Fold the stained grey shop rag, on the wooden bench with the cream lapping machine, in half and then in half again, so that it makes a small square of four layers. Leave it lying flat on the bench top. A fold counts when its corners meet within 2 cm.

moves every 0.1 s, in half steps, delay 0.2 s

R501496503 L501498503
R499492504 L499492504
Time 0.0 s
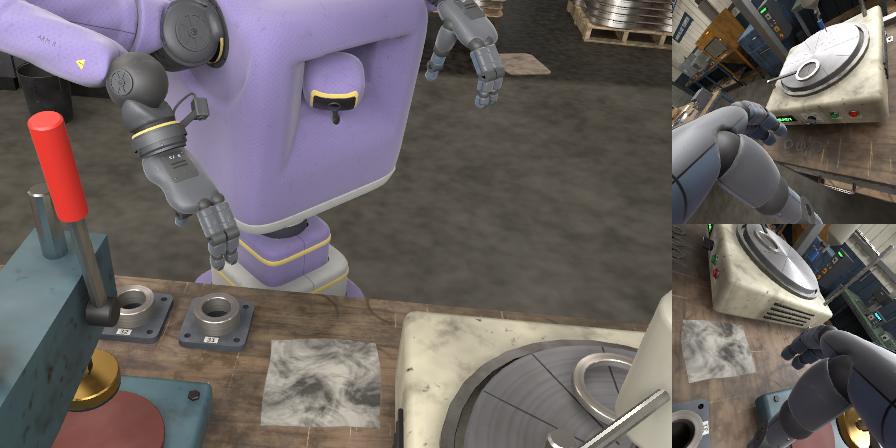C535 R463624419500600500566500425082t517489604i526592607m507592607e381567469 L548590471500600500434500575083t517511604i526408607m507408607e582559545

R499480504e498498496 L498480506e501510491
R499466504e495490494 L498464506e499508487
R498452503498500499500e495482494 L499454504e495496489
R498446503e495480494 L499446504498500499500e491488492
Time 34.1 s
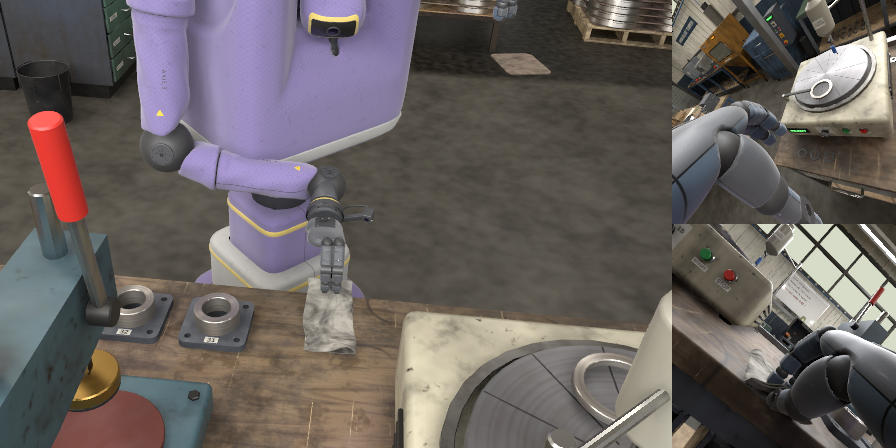C535 R506674458499578438499438422000t517531606i526545607m507545607e432640507 L548560471500600501434499575083t517511604i526408607m507408607e576550540

R498460474534500499500t502520492i500487493m500492496
R500462476534500499500t504533484i500479486m500486492
R499466477534500499500t505539479i500474483m500484491
R499468477534500499500t505538479i500475483e518494471
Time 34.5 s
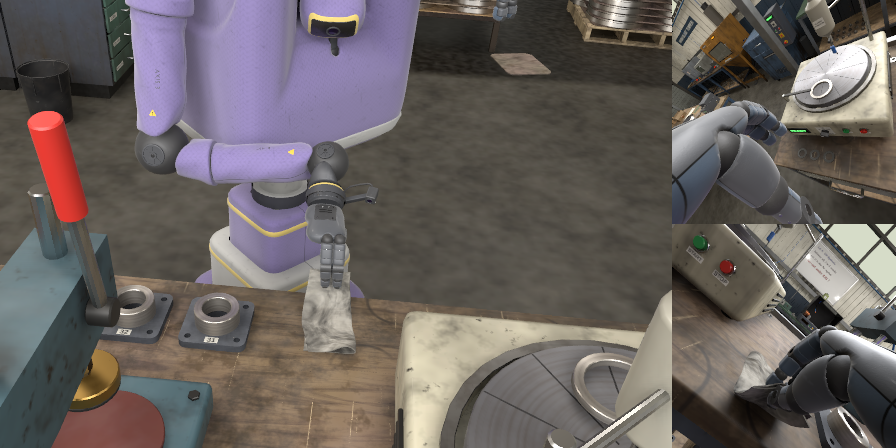C535 R506666453499591459499459409000t516532607i526544608m507544608e431639504 L548560471500600501434499575083t517511604i526408607m507408607e576549540

R499472477534500499500
R499476477534500499500
R500482478536500498500
R500490476536500498500
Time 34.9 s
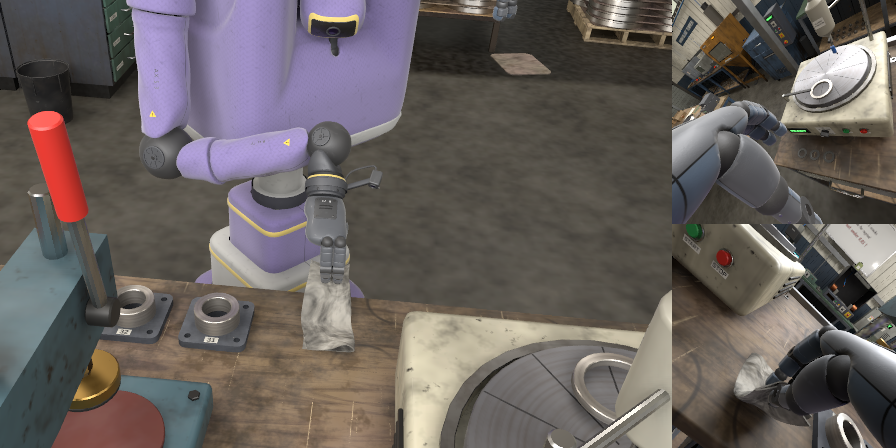C535 R506660448499599485498485401000t516533607i526543608m507544608e434638499 L548560471500600501434499575083t517511604i526408607m507408607e576549540

R499496473534500499500
R499498470534500499500
R498498467534500499500
R499500466534498499500e521478449
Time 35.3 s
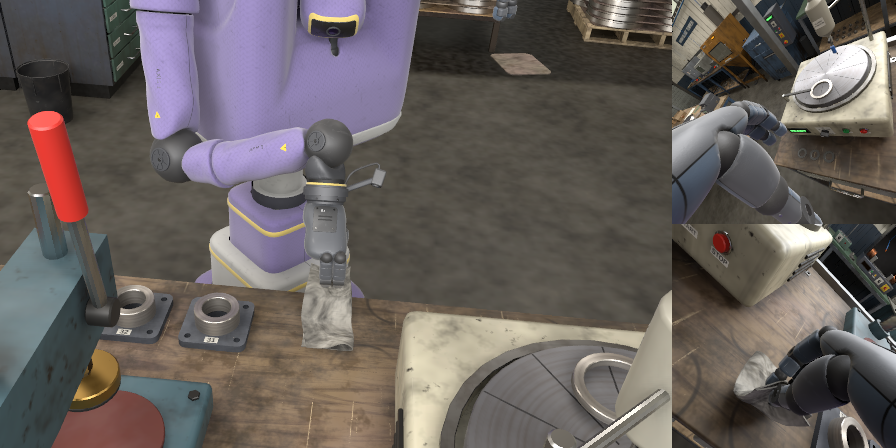C535 R506658443500599512498512401000t516534607i526544608m507544608e440636493 L548560471500600501434500575083t517511604i526408607m507408607e576549540

R499502466534500499500e514472441
R498508464534500499500e521470449
R499514466533500498500
R499510480520500499500
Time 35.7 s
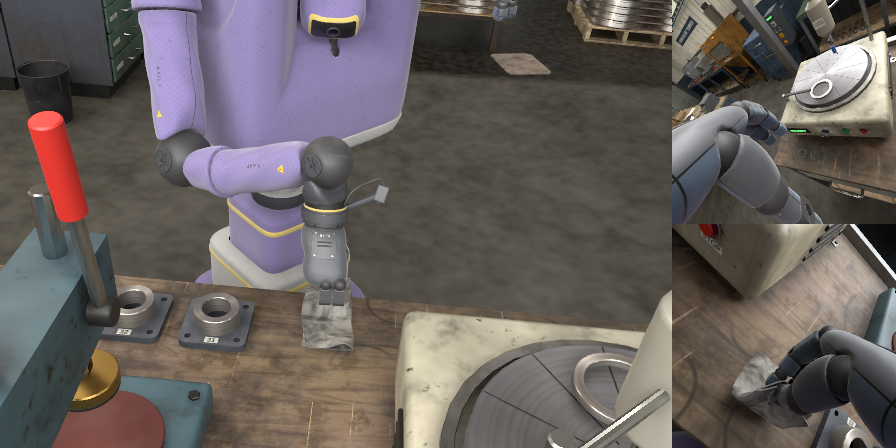C535 R506659435500593538499538407000t516534607i526544608m507544608e445632483 L548560471500600501434499575083t517511604i526408607m507408607e576550540

hold
hold
hold
hold
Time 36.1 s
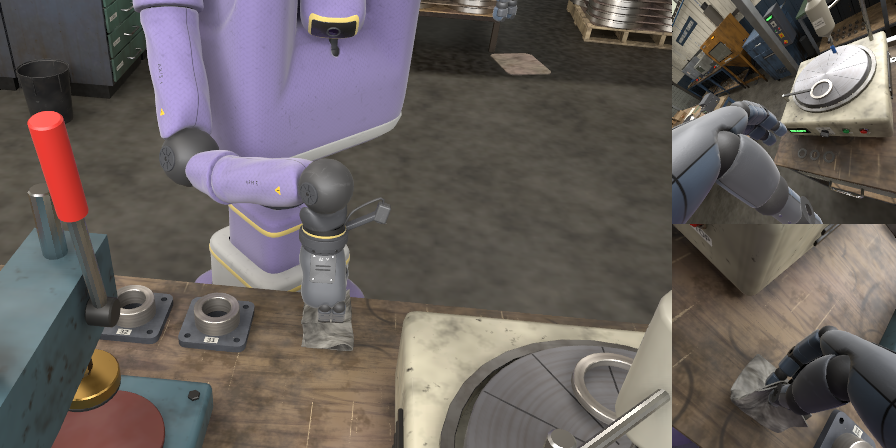C535 R506661432500587549499549413000t516534606i526544608m507544608e449628478 L548560471500600501434499575083t517511604i526408607m507408607e576549540

R499510497506502499500
R500522493510504500500
R501524491513504499500
R500524493514502500500
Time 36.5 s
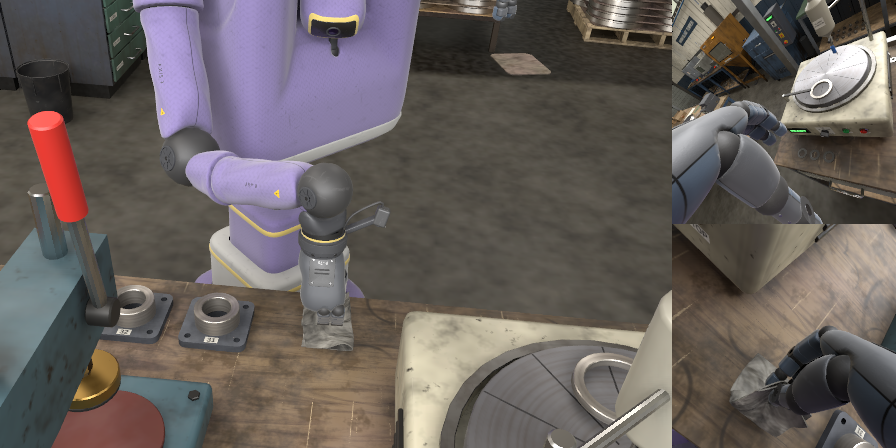C535 R506663431501586551498551414000t516534606i526544608m507544608e449628478 L548560471500600501434500575083t517511604i526408607m507408607e576549540

R499524494513502499500
R499522494511504498500
R499524497510504500500
R501522496510504500500
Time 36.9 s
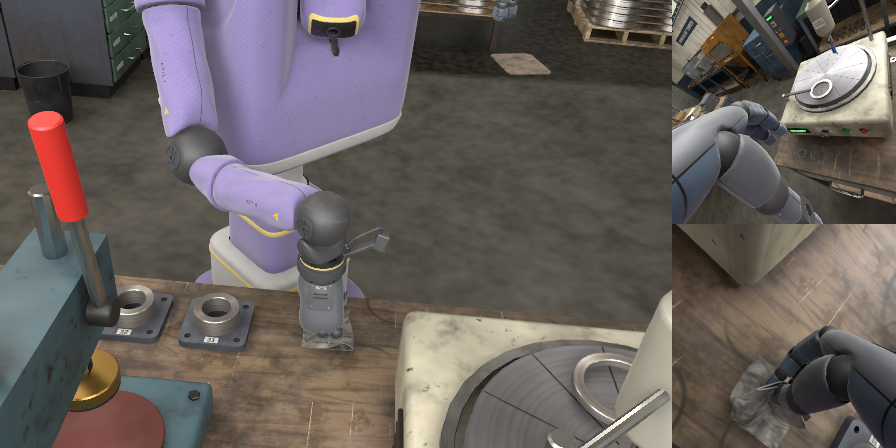C535 R506669429503580560496560420000t516534606i526544608m507544608e451626476 L548560471500600501434499575083t517511604i526408607m507408607e576549540

R501512498
R499502502
hold
hold
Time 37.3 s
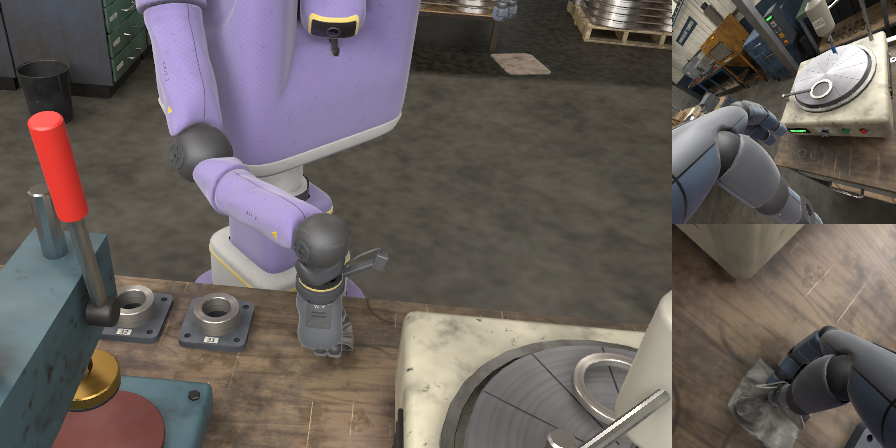C535 R506673428504576564495564424000t516534606i526544608m507544608e454624474 L548560471500600501434499575083t517511604i526408607m507408607e576549540

hold
hold
R498480506494500501500
R500462510487500501500
R500456514484500501500
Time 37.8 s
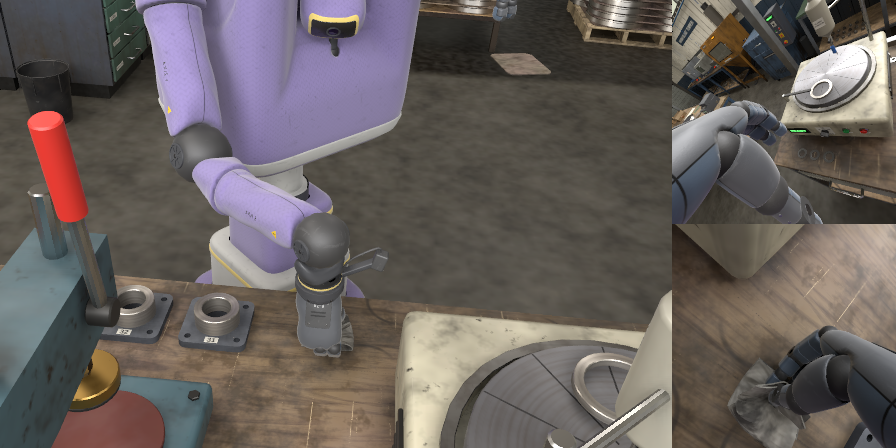C535 R506672428504577564495564423000t516534606i526544608m507544608e454625475 L548560471500600501434499575083t517511604i526408607m507408607e576549540

R499458519484500501500
R501464527484500501500
R502466533484500501500
R501474537483500500500
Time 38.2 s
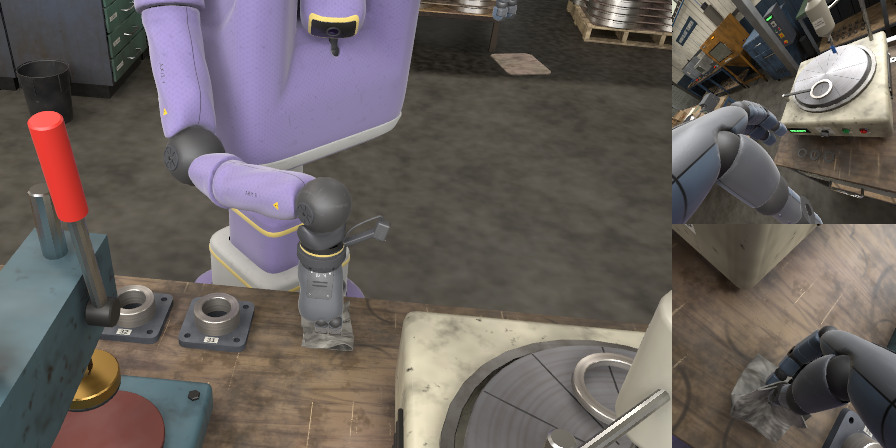C535 R506664431504584554494554416000t516534606i526544608m507544608e450627477 L548560471500600501434499575083t517511604i526408607m507408607e576549540

R502482540480500501500
R502488543477500501500
R502492543479500502500
R501494527487500501500
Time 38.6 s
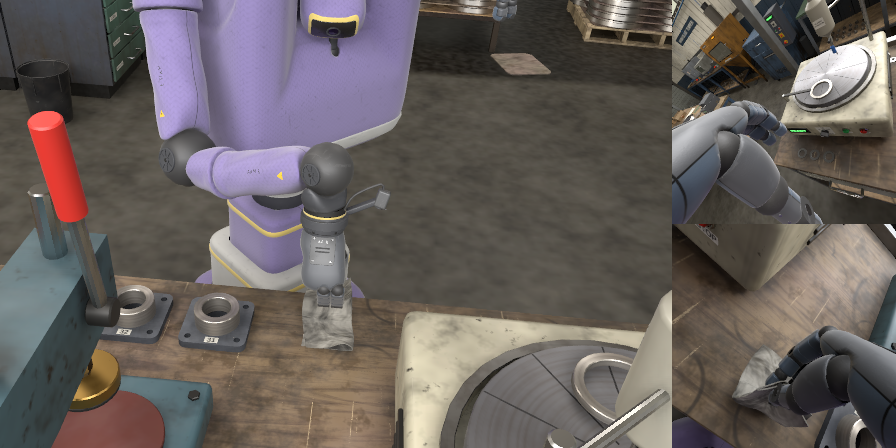C535 R507660439503591541494542409000t516534606i526543608m507544608e447631483 L548560471500600501434499575083t517511604i526408607m507408607e576549540

R500496510
hold
hold
R500508500514500500500
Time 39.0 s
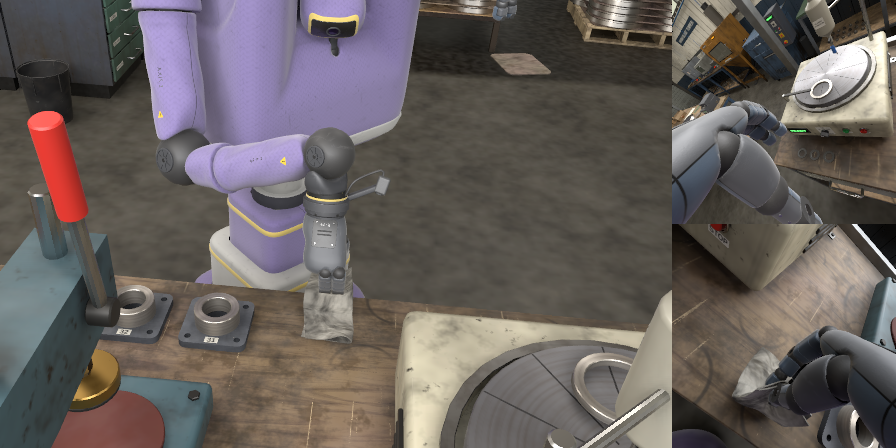C535 R507659443503594534494534406000t516534607i526543608m507543608e444634487 L548560471500600501434499575083t517511604i526408607m507408607e576549540

R500520500530500499500e510488475
R499524497534500497500e504482466
R497522493533500498500e510484471
R500522490531500497500e520484475
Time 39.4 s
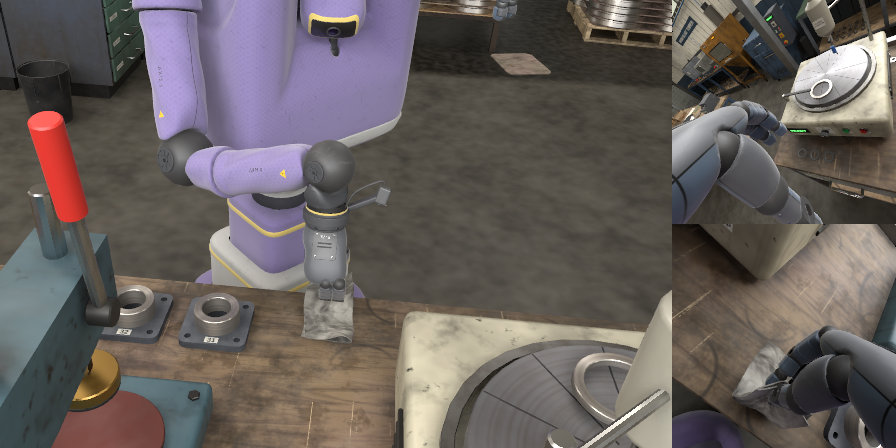C535 R507662443503588547494547412000t516534606i526544608m507544608e445633485 L548560471500600501434499575083t517511604i526408607m507408607e576550540

R500522486528500498500
R499516480523500499500
R499512480516500499500
R499512480508500498500
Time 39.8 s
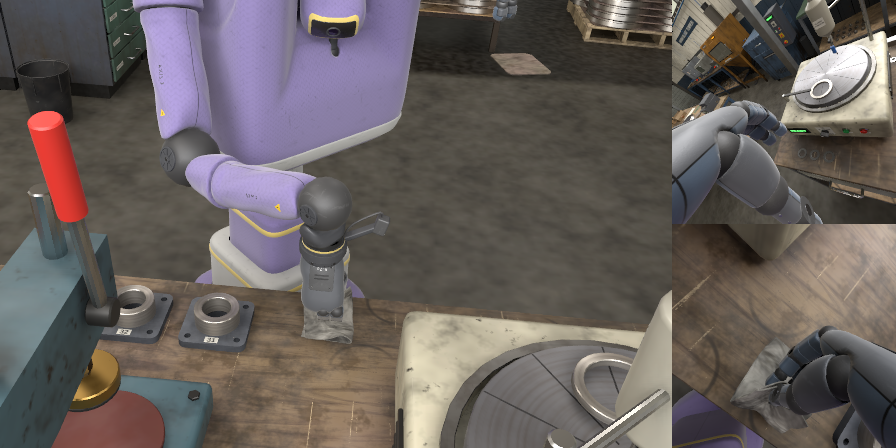C535 R507667440504575566495566425000t516534606i526544608m507544608e448629479 L548560471500600501434500575083t517511604i526408607m507408607e576550540

R499512480506500499500
R498510482
R497510483497500501500
R497504491
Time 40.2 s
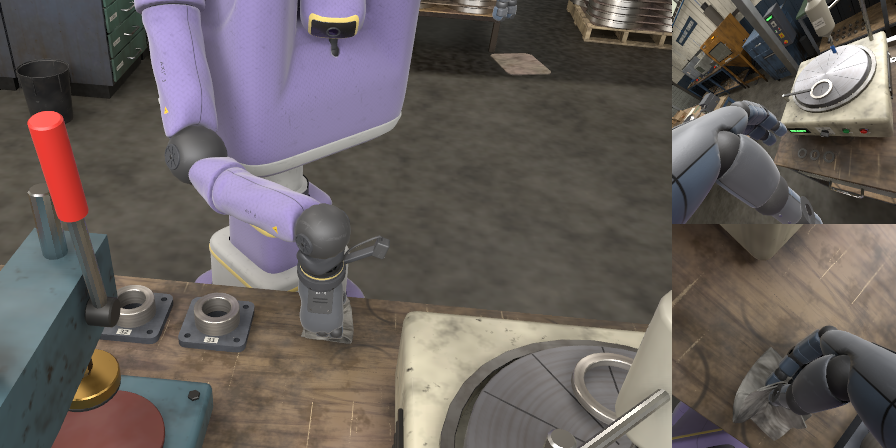C535 R507670435505570571495572430000t516534606i526544608m507544608e452626475 L548560471500600501434500575083t517511604i526408607m507408607e576550540

R498500499
hold
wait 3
R502496504
hold
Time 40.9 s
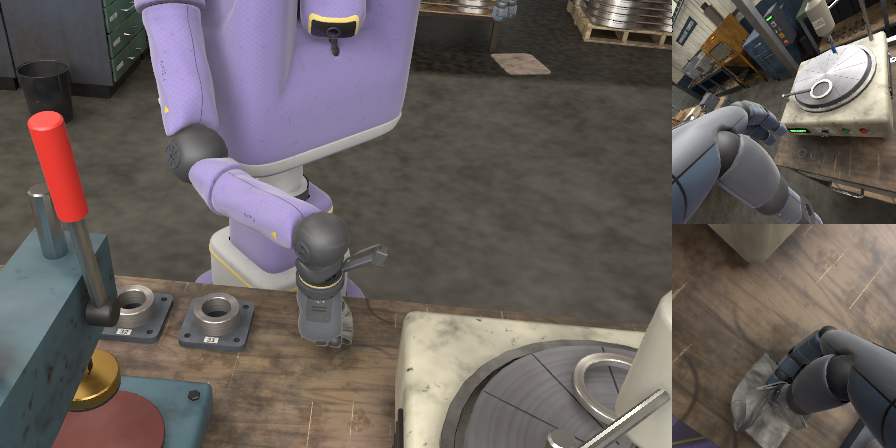C535 R506672433505571570495571429000t516534606i526544608m507544608e452625474 L548560471500600501434499575083t517511604i526408607m507408607e576550540

hold
hold
R498498499498500499500
R497498498496500499500t505535480i500476483
R498496499t504526487i500484489m500492495
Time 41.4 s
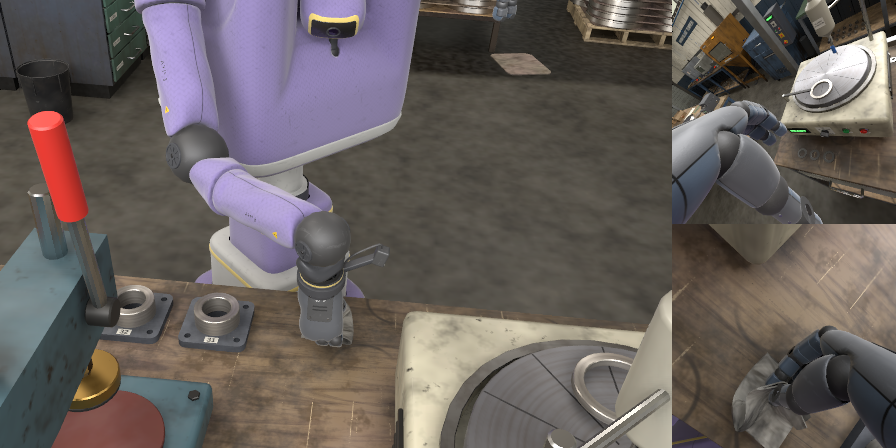C535 R507672433505571570495571429000t516534606i526544608m507544608e452625474 L548560471500600501434499575083t517511604i526408607m507408607e576550540

Rt501506496i500500496m500506499
R501492503t500490499i500512499m500511499
R501492503t500488499i500513499m500511499
R499492502t500486500i500512499m500512499
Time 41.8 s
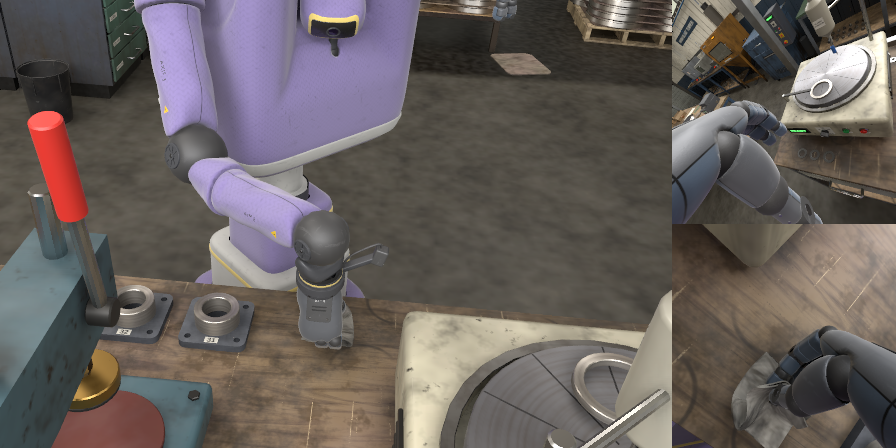C535 R506672433505572569495569428000t517535605i526546607m507546607e452625474 L548560471500600501434499575083t517511604i526408607m507408607e576550540

Rt500493501i500505500m500505500
R500494500t500498500i500501500m500501500
R499494497t500501500
R498492489t500501500
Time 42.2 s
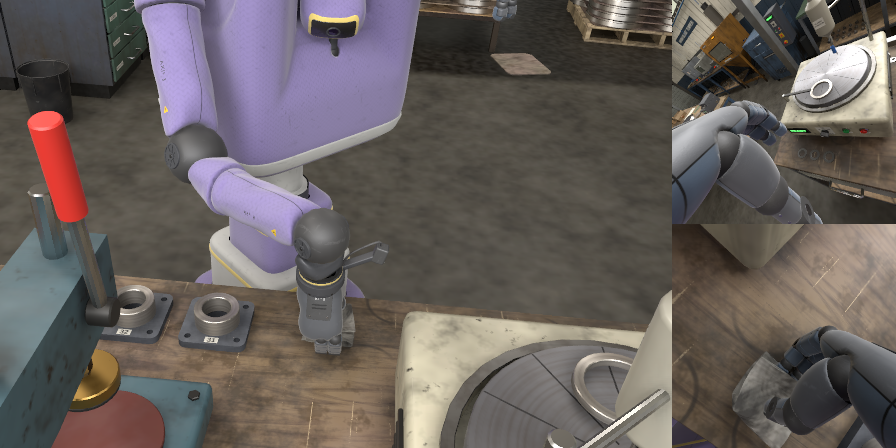C535 R506671432505572569495569428020t517522606i526558606m507558606e452625474 L548560471500600501434499575083t517511604i526408607m507408607e576550540

R497488483
R499480480489500502500
R498472482477500501500t500497500i500503500m500503500
R497470493472500502500
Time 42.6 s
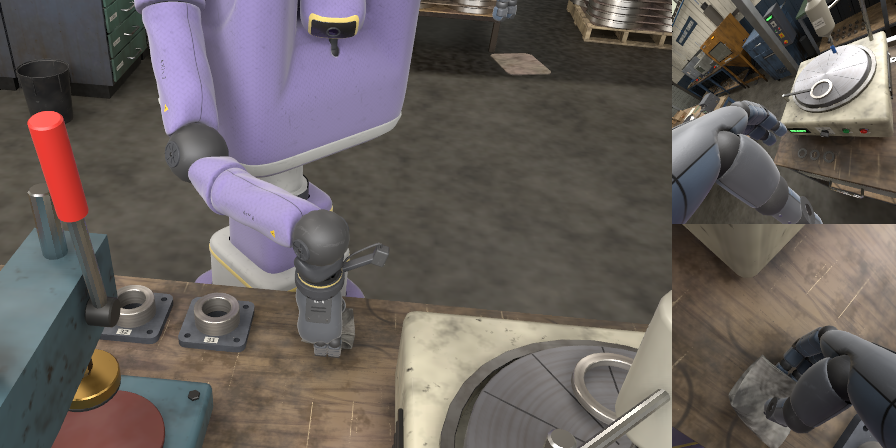C535 R506669429505573569495569428018t517523606i526557606m507557606e453623472 L548560471500600501434499575083t517511604i526408607m507408607e576550540

R499472504469500503500t500495500i500505500m500505500
R502476511467500502500i500504500m500504500
R501480516467500502500t500496500i500504500m500504500
R500484517469500503500
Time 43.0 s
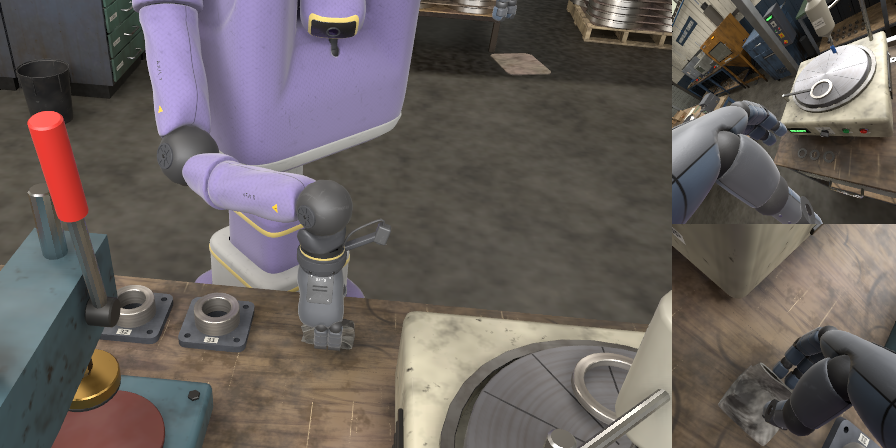C535 R506664427503586551494551414026t516519606i526561606m507561606e449625474 L548560471500600501434499575083t517511604i526408607m507408607e576550540

R502486518469500503500t500497500i500502500m500502500
R503490524469500503500
R501492530467500502500i500501500m500501500
R501492534467500502500
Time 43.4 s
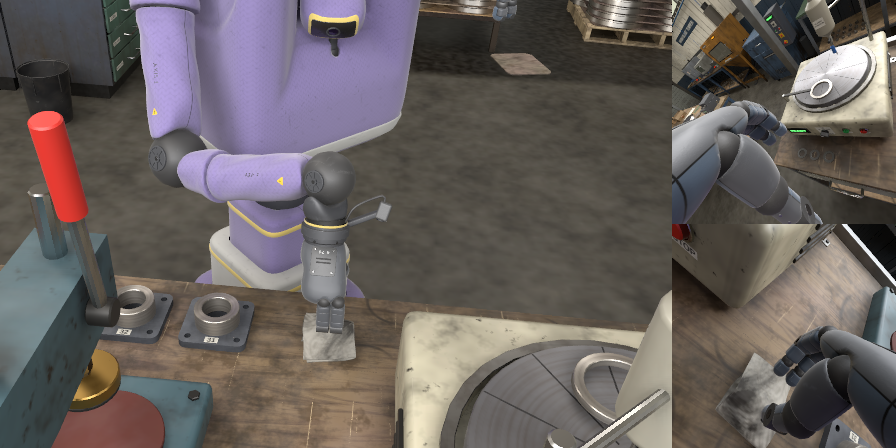C535 R507661430502596529494529404033t516516606i526564606m507564606e444629478 L548560471500600501434499575083t517511604i526408607m507408607e576550540

R502494536470500501500
R503496524482500502500
R500498510
hold
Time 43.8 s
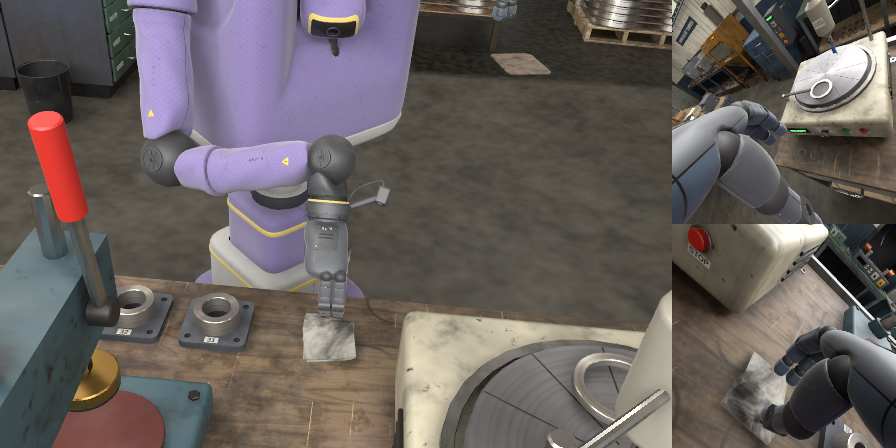C535 R507661436501600506494506400034t516515606i526565606m507565606e439633484 L548560471500600501434499575083t517511604i526408607m507408607e576550540

hold
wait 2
R499500502t500497500i500503500m500503500
R498506499498502499500t500494500i500506500m500506500
R499508497
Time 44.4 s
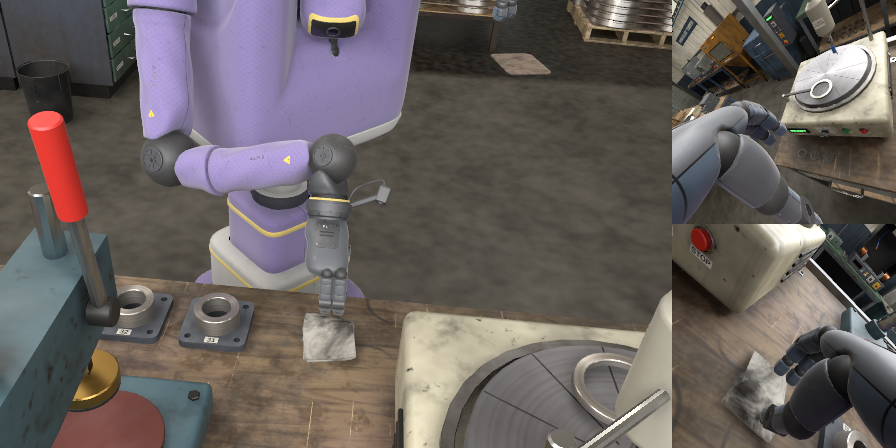C535 R507661436500600505494505400034t516515606i526565606m507565606e439633485 L548560471500600501434499575083t517511604i526408607m507408607e576550540

R499508497t501495500i500505500m500505500
R498506499499502502500t501496500i500504500m500504500
R498508499497502501500t500495500i500505500m500505500
R500508500t500495500i500505500m500505500
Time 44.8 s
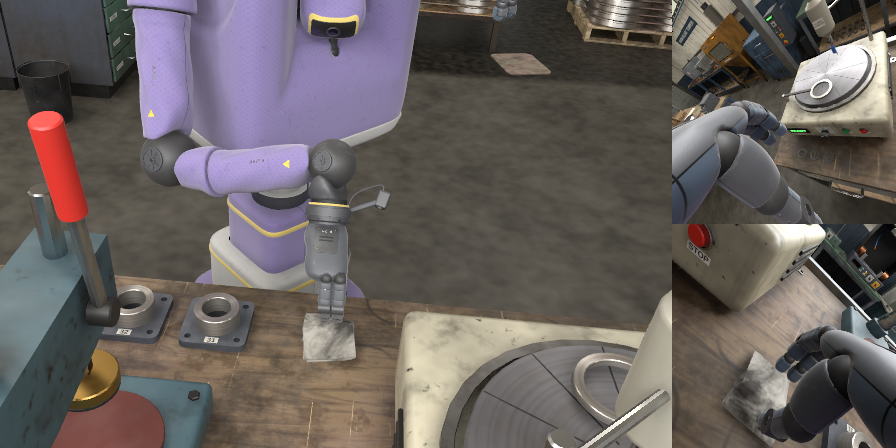C535 R507663435501600505493505400045t516510606i526571606m507571606e438633485 L548560471500600501434499575083t517511604i526408607m507408607e576550540

R498508499t500495500i500504500m500504500
R498506499499502502500t500495500i500504500m500504500
R498506499t500495500i500505500m500505500
R499506497498502499500t500495500i500505500m500505500
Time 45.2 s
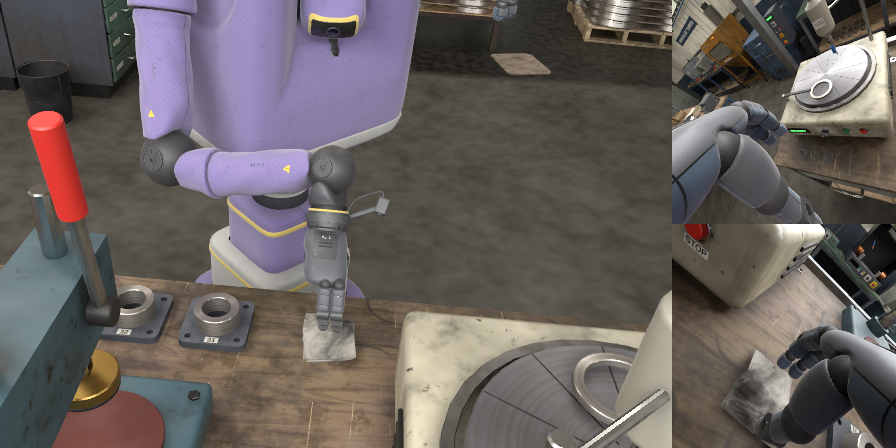C535 R507665435501600503492503400056t517505606i526576606m507576606e438634486 L548560471500600501434499575083t517511604i526408607m507408607e576550540

R499508497t500495500i500505500m500505500
R498508499497502501500t500495500i500504500m500504500
R498508499t500495500i500505500m500505500
R498508499t500496500i500505500m500505500
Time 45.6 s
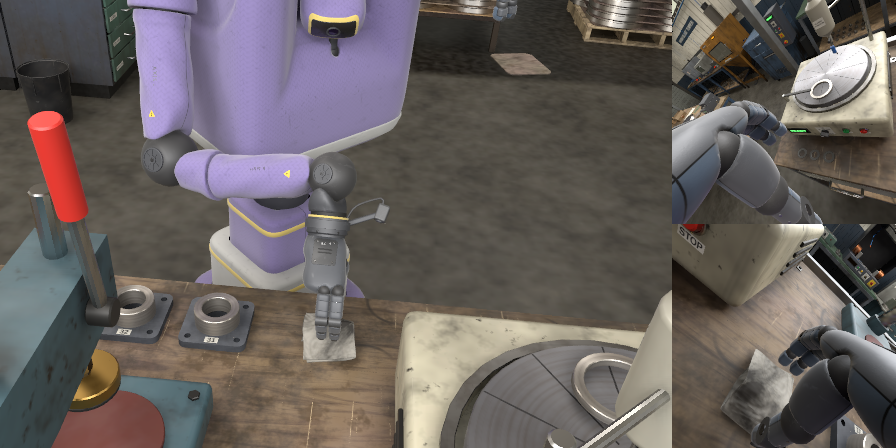C535 R506667434501600503490503400067t517499606i526582607m507582607e438634486 L548560471500600501434499575083t517511604i526408607m507408607e576550540

R498506499498500499500t500495499i500506500m500506500
R498506499497502501500
R499508497t500496499i500504500m500504500
R501506498i500503500m500503500
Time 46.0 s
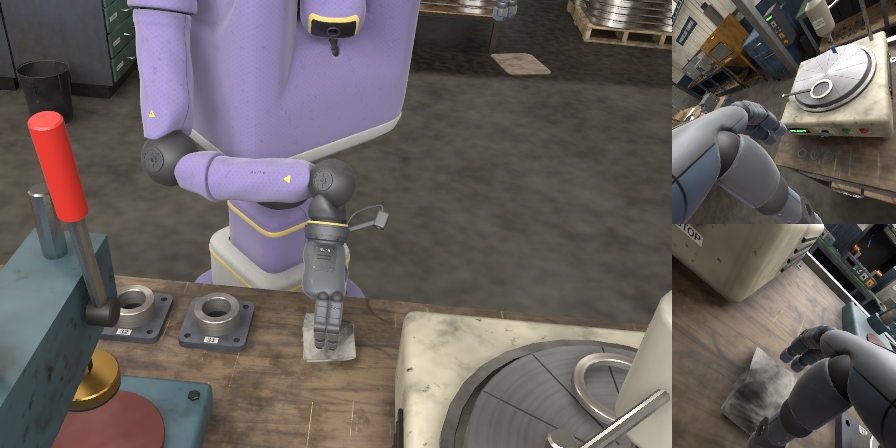C535 R506670433500600501490501401079t517493605i526588607m507588607e438634487 L548560471500600501434499575083t517511604i526408607m507408607e576550540

R499506497498502499500
R498512499
R499516502
R501512503
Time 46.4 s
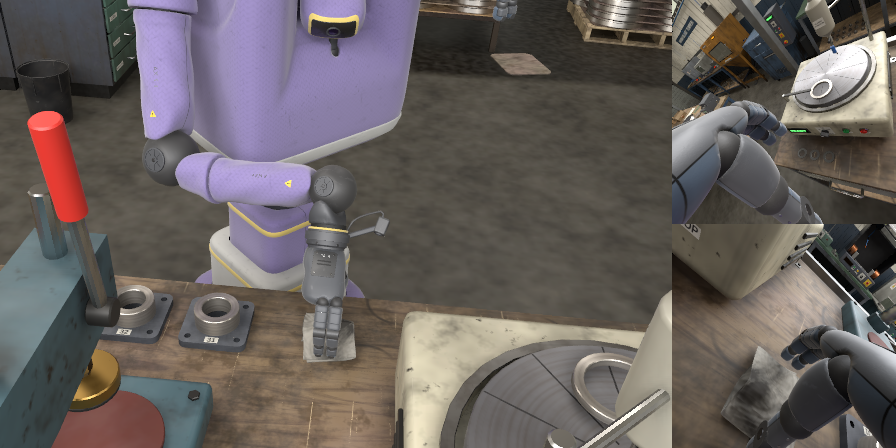C535 R506672432500600500488500401082t516489604i526592607m507592607e439634487 L548560471500600501434499575083t517511604i526408607m507408607e576550540

R501508503t500501500
R499504504t500506502i500495501m500498501
Rt500504501i500495500m500495500
R501500506t500508502i500497500m500498500
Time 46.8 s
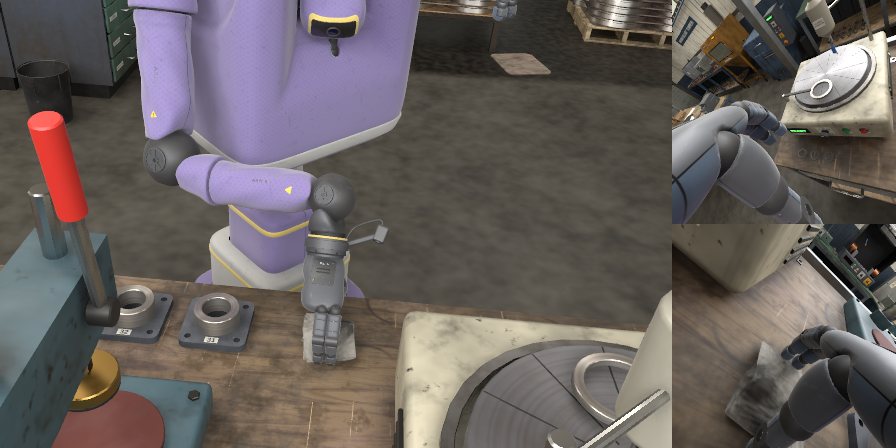C535 R506675432500600500488500401082t516489604i526592607m507592607e439634488 L548560471500600501434499575083t517511604i526408607m507408607e576550540

R500500507t500516503i500491502m500496501
R500500507t501530501i500481501m500490501
R499500509t502536498i500474500m500487501
R499502509t502530495i500477498m500490500
